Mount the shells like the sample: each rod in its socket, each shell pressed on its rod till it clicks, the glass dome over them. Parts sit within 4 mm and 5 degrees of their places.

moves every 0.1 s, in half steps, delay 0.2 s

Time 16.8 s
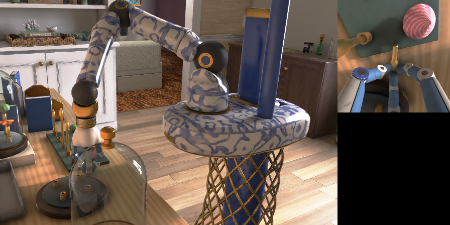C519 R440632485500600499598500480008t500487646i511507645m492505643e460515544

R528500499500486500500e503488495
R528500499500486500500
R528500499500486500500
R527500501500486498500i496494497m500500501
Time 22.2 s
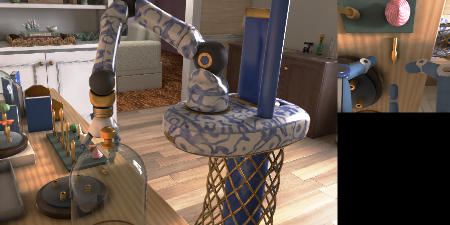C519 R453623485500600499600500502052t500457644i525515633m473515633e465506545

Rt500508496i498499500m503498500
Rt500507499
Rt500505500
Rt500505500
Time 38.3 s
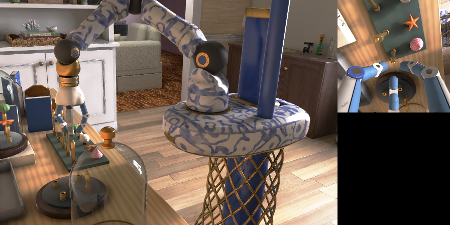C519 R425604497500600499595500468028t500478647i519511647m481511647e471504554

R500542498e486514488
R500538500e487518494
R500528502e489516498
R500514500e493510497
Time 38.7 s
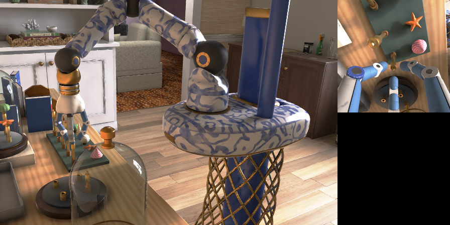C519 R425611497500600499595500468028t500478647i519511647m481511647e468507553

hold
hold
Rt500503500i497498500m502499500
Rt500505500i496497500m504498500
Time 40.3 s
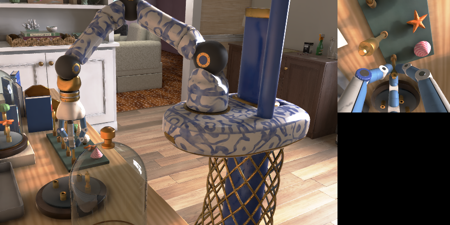C519 R425615497500600500595500468007t500489647i510506647m489506646e467509553

R502468498i485491490
R508462486502500500500m515491491
R515462471
R525462449500498500500
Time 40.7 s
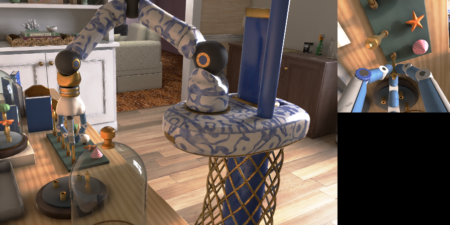C519 R425611497500600500595500468007t500489646i510506646m489506646e468507553

R534460431500496500500
R536462418500496500500
R533466413500496500500
R528470416500496500500
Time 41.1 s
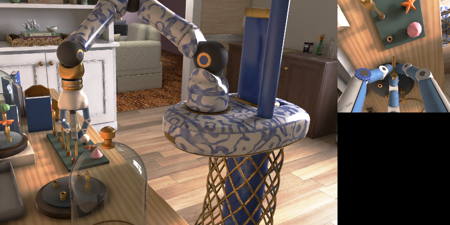C519 R431602485499600500595501470007t500489646i510506646m489506646e469502548

R523476423
R518488440498498498500
R511500461498498498500
R505502481
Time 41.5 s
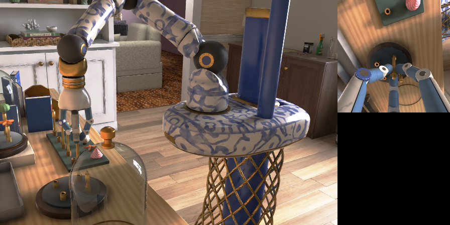C519 R437596467499600500596501472007t500489646i510506646m489506646e466499536

hold
R500500500
hold
R500502502
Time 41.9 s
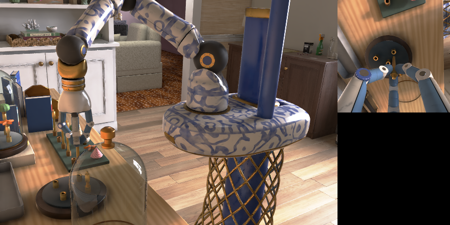C519 R438597463500600500596500473007t500489646i510506646m489506646e465500533

R500514500e499500492
R500528500
R500532500
R500530502
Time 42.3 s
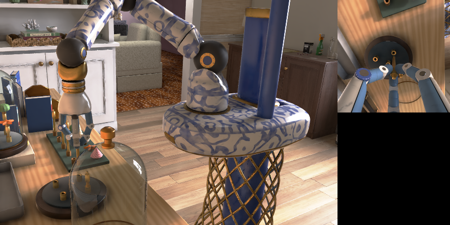C519 R438599463500600499596500473007t500489646i510506646m489506646e465500532

R500524502
R500520500
R500518500t500511494m516492491
R500516500
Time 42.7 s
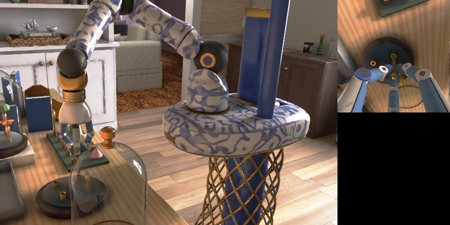C519 R438605463500600500596500473007t500489646i510506646m489506646e463503531

R500510500
R500502500
hold
hold
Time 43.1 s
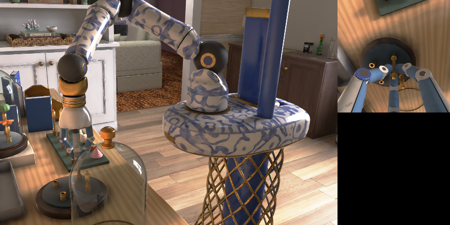C519 R438608463500600499596500473007t500489646i510506646m489506646e462505530

R498510502
R499518504t500509495i489492493m512494493
R498512502t500503499i496497498m504498498
Rt500499500i501500500m499500500
Rt500499500i501501500m499501500
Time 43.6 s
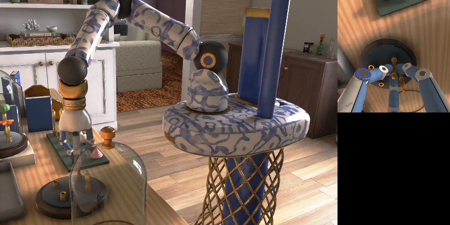C519 R438611464500600499596500473007t500489646i510506646m489506646e461506530

Rt500498500i501501500m498501500
R502500500i501501500m498501500
Rt500495500i504503500m496502500
Rt500495500i504502500
Ri504502500
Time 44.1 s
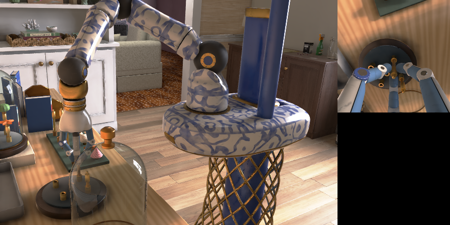C519 R438611464500600499596500473013t500486647i512507647m486508646e461506530

Rm499501500
R500496500t500499500
R500482500
R498464502
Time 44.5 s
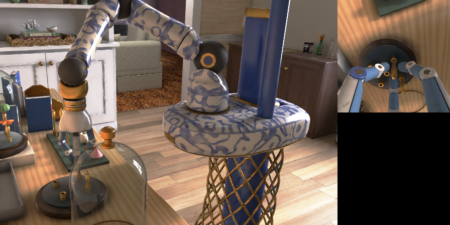C519 R438611464500600499596500473021t500482647i516510647m483509646e461506530

R491454516500502500500
R480452534502506500500t500497500i503501500m498501500
R467454557500510500500
R459456576500514500500
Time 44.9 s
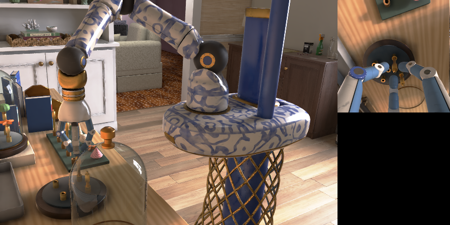C519 R437603466500600500596500472022t500481647i516510647m483509646e463503533

R453462590500514500500m499501500
R450470594500514500500
R450476596502514500500e524492546
R450480596502516500500e523494539
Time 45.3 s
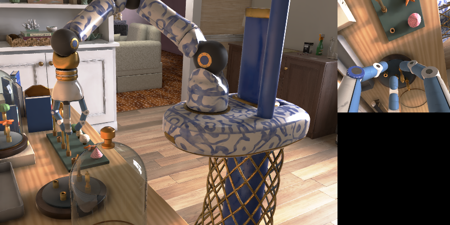C519 R427594483499600499593500462027t500478647i519511647m482511646e469499544

R450482596500516500500
R450482598500514500500
R452484598502514500500
R452490596502514502500
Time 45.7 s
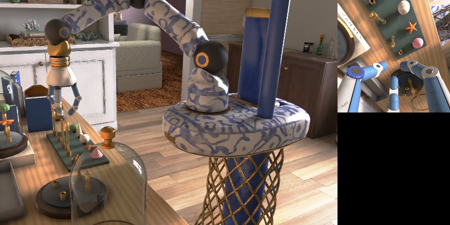C519 R416589505500600499588500452027t500478647i519511647m481511646e474499554

R452502596502514502500
R452514596500514500500
R450520596500516500500
R450524594502516502500e488534512
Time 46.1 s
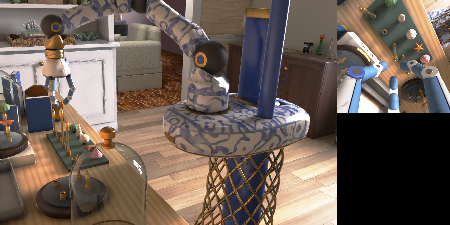C519 R406588526500600500582500443027t500478647i519511647m481511646e476503562

R451528590502514502500e483538507
R453528581502512502500
R466526563502510502500
R479522540502506502500
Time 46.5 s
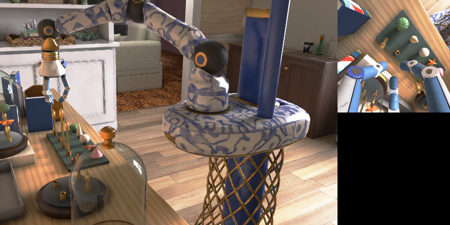C519 R395594547500600499575499434027t500478647i519511647m481511646e473512565

R489512516
hold
hold
hold
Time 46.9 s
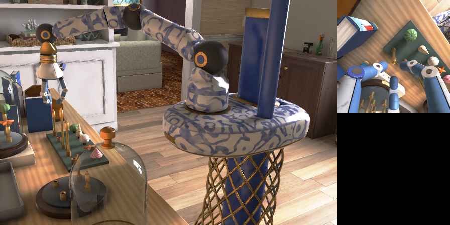C519 R391598554500600500572500431027t500478647i519511647m481511646e470518566

R500512500
R500528500500502500500
R500538500
R502542500
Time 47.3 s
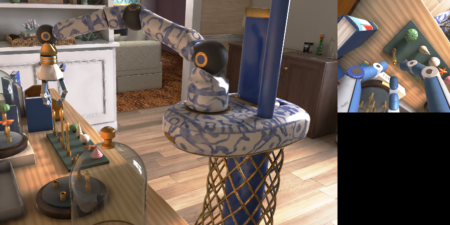C519 R391600554500600500572500431027t500478647i519511647m481511646e470518566

R502538500
R500530500
R500516500
hold
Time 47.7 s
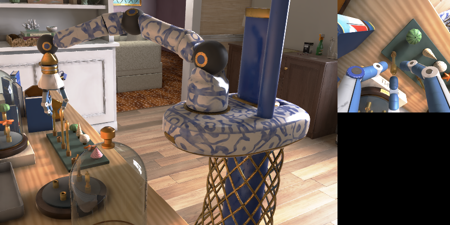C519 R391608554500600500572500430027t500478647i519511647m481511646e469523566

hold
R500498500t500503500i497499500m502499500
Rt500505500i495498500m504498500
Rt500505500
Rt500505500i495497500m504498500
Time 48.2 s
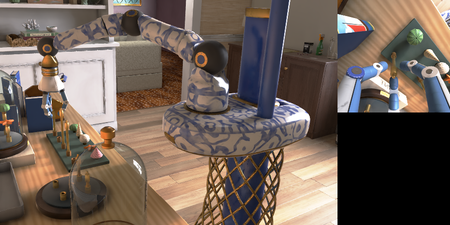C519 R391609554500600500572500430027t500479647i519511647m482511646e469524567

Rt500505500i495497500m504497500
Rt500505500i495497500m504497500
Rt500505500i495497500m504497500
Rt500505500i495497500m504498500
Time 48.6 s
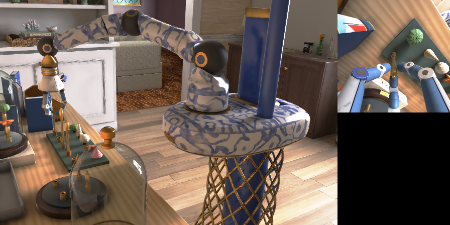C519 R391609554500600500572500430015t500485647i513508647m486508647e468524567

Rt500503498i495497497m504498498
Rt500507496i489494493m510494494
Rt500512492i484490488m516491489
Rt500513493i484490489
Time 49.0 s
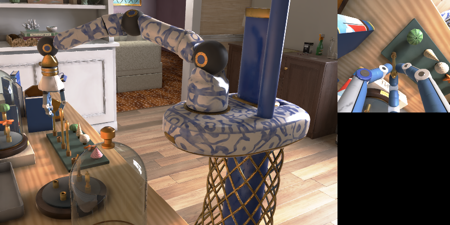C519 R391609554500600500572500430009t500488647i510506648m488507647e468524567

R500496500
R500482500
R500468498
R500462486
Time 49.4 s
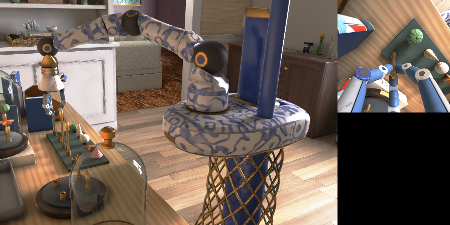C519 R391609554500600500572500430007t500489646i509506646m489506646e468524567

R501462469
R504464444500498500500
R508466421
R514470408e496464468
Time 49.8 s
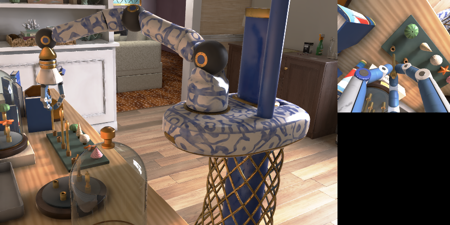C519 R391601550500600501572501431007t500489646i509506646m489506646e469519565

R519474403e496464466
R523476402500498498500e496470466
R527480402
R530486403498498500500
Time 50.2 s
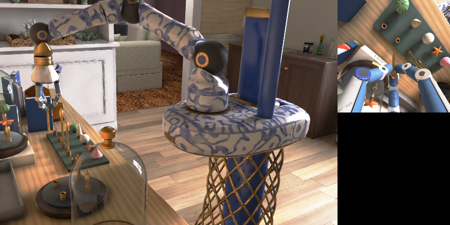C519 R395595529499600501573501431007t500489646i509506646m489506646e468512559

R532488405498498500500
R536490404
R540494404500498498500
R540496406
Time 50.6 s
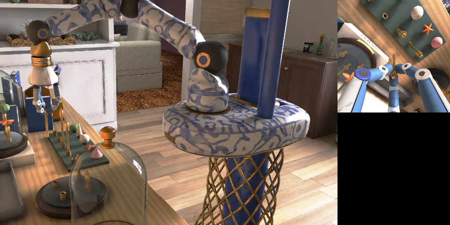C519 R401592508499600500574501432007t500489646i509506646m489506646e467507552

R540494406498498500500e494482454
R540494406
R540494406500498500500
R540496406
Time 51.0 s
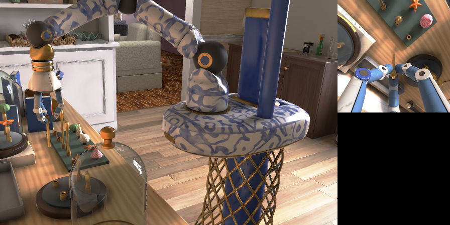C519 R410591487499600500574501433007t500489646i509506646m489506646e466503543

R540496406
R537498410498498498500
R534500419
R526504439
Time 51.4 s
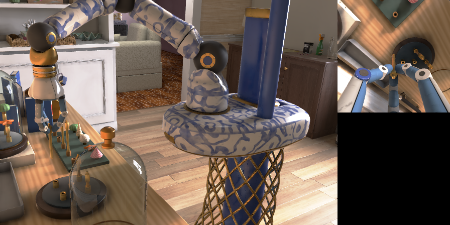C519 R419590466499600500575501434007t500489646i509506646m489506646e464502531

R517506458e498500468
R509504480
hold
hold
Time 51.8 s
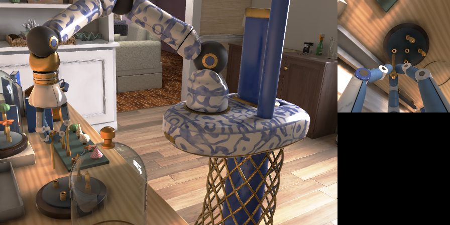C519 R424591453500600500576500435007t500489646i509506646m489506646e462503522

hold
R500514500
R500530502
R500534502
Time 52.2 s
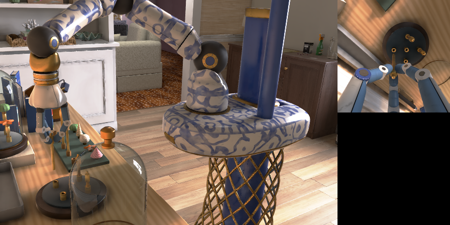C519 R424591453500600499576500435007t500489646i509506646m489506646e462502521

R502530502
R502524502
R500520502
R500518500
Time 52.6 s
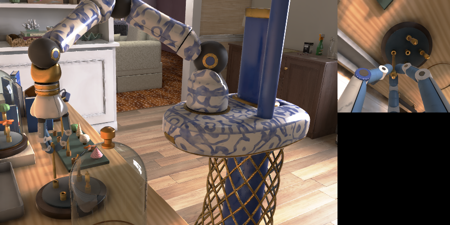C519 R424598454500600500576500435007t500489646i509506646m489506646e461505521

R500516500
R500510500
R500502500
hold
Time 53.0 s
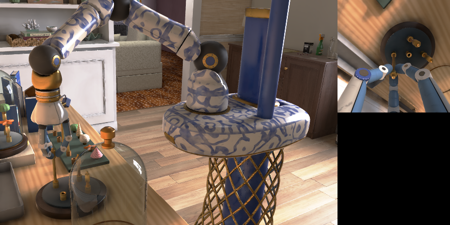C519 R424602454500600500576500435007t500489646i509506646m489506646e459508521

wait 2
R500508500
R500518500t500509496i488493493m511494494
R500514500t500503499i496497498m504498498
R500504500t500499500i501500500m499500500
